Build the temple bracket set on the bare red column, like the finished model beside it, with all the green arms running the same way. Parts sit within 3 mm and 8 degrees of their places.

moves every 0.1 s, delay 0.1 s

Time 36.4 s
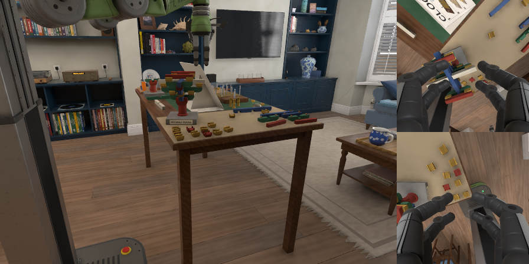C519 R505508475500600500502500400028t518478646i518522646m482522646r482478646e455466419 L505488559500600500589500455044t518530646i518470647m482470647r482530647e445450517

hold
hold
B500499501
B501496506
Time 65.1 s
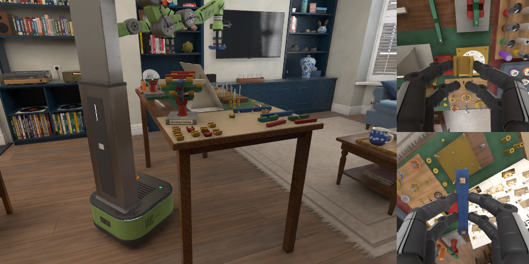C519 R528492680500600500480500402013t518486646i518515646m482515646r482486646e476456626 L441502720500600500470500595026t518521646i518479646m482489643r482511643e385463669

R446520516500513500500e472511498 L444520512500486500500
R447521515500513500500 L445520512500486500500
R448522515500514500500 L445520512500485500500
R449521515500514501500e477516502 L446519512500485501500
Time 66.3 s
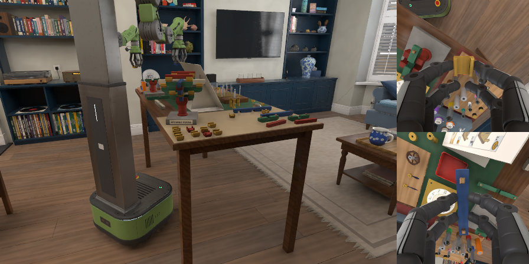C519 R460520703501600500428500431013t518486646i518515646m482515646r482486646e445479630 L372527739501600499419501559026t518521646i518480646m482489643r482511643e359481665

R448519513500513501500 L481506503501495500500i500510497
R448520513501513501500 L491503500500497500500
R447520513501513500500t500509496i500487495m500487494r500510496 L497500499500499501500
R447519512501513500500
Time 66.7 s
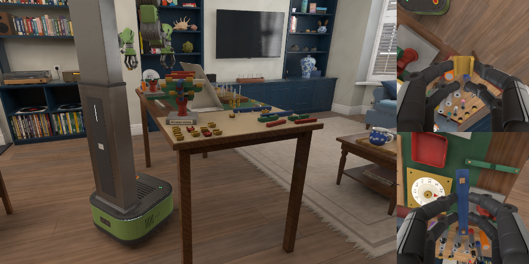C519 R437530710501600499416500446013t518486646i518515646m482515646r482486646e436484636 L364530741501600499416501554026t518521646i518480646m482489643r482511643e358482665

R449518512501512501500e479499513
R455516511501511501500
R462513509501509501500
R473510506501507501500
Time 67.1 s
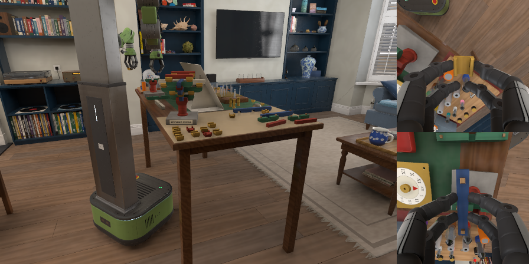C519 R416537717501600499408500461013t518486646i518515646m482514645r482485646e428483642 L364530741500600500416500554026t518521646i518480646m482489643r482511643e358482665

R482506504501505501500
R492502502
hold
hold
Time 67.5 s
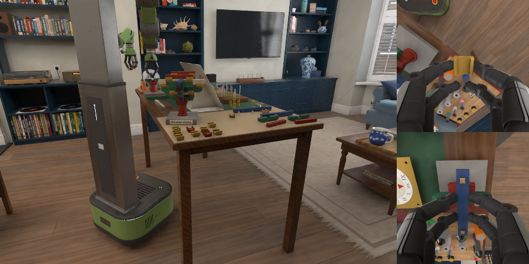C519 R409540719500600499406500466013t518486646i518515646m482514645r482485646e425483644 L364530741500600499416500554026t518521646i518480646m482489643r482511643e358482665

R501499498
hold
hold
R501500499 L500500498
R502501498 L501501497
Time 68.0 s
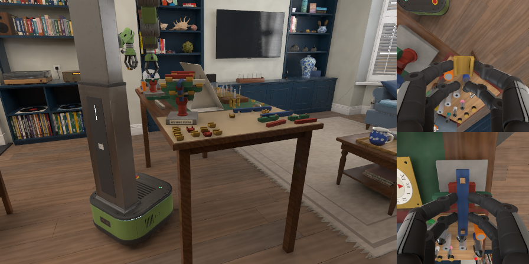C519 R409540719500600500406500466013t518486646i518515646m482514645r482485646e426483644 L364530741500600499416500554026t518521646i518480646m482489643r482511643e358482665

R503501498 L502501497
R502500498m500488495r500512496
hold
L500499499
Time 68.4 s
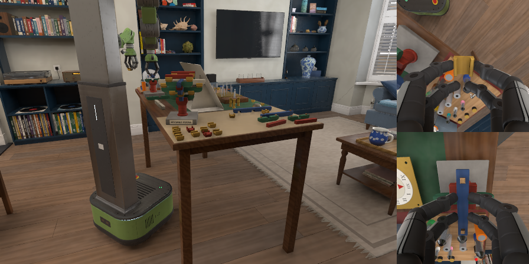C519 R410541719500600500406500466013t518486646i518515646m482514645r482485646e426483643 L365530740500600499416500554026t518521646i518480646m482489643r482511643e358482665

R500502498e499505502 L500502499
R500504498e499505501
R499506499500499500500
R499505499
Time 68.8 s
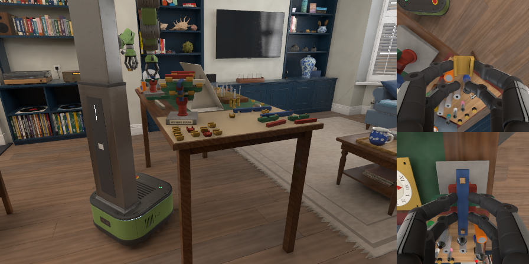C519 R410542719500600499406500466013t518486646i518515646m482514645r482485646e426485643 L365531740500600499416500554026t518521646i518480646m482489643r482511643e358483665

R500507498 L500499498
R501507498
R501506498
R500506499
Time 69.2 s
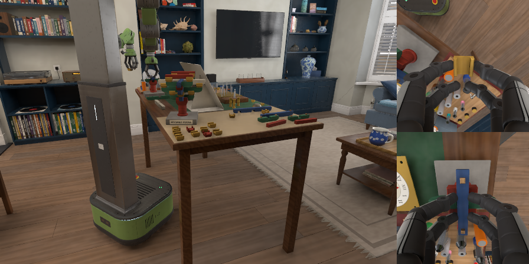C519 R410546719500600499406500465013t518486646i518515645m482514645r482485646e426486643 L365531740500600499416500554026t518521646i518480646m482489643r482511643e358483665

R500506499
R500505498
R500504498
R500503498
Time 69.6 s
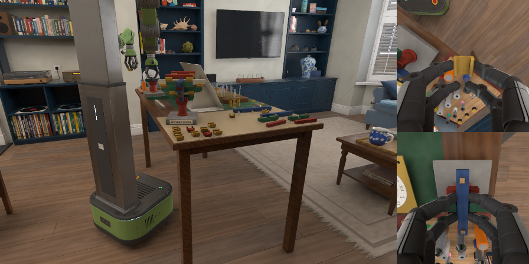C519 R409549719500600499406500465013t518486646i518515646m482514645r482485646e426486643 L365531740500600499416500554026t518521646i518480646m482489643r482511643e358483665

hold
Rm500489496
hold
Ri500488495r500511496
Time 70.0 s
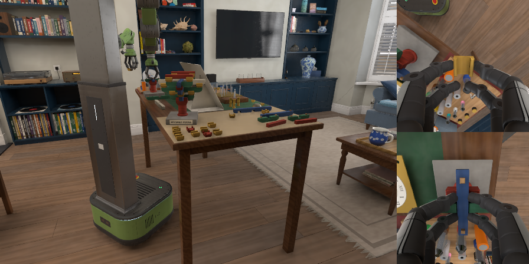C519 R409549719500600500406500465013t518486646i518515646m482514645r482485646e426486643 L365531740500600499416500554026t518521646i518480646m482489643r482511643e358483665

Rt500504498i500494498m500495498r500505498
Rt500499500i500500501m500499500r500500501
Ri500501500m500501500r500499500
Rt500498500i500502500m500501500r500498500
hold
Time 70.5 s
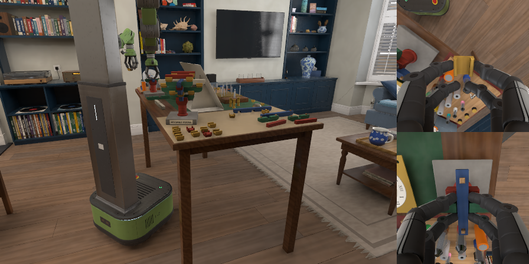C519 R409549719500600500406500465016t518484646i518516646m482516646r482484646e426486643 L365531740500600499416500554026t518521646i518480646m482489643r482511643e358483665

Rt500500499i500500499r500499500
R501498498t500494500i500506500m500506500r500493501
R501495498t500493501i500508501m500509501r500492501
R501494499i500506501m500508501r500492501
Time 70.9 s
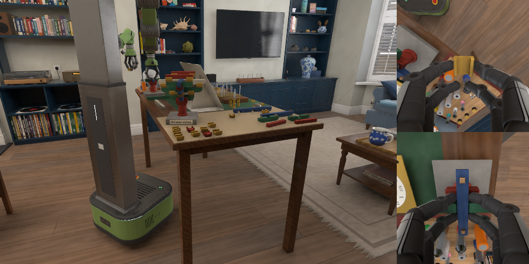C519 R409548719500600499406500465022t518481646i518519646m482518646r482481646e426486643 L365531740500600499416500554026t518521646i518480646m482489643r482511643e358483665

Rm500503501r500497501
Rr500499500
Rr500501500
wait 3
R500497499
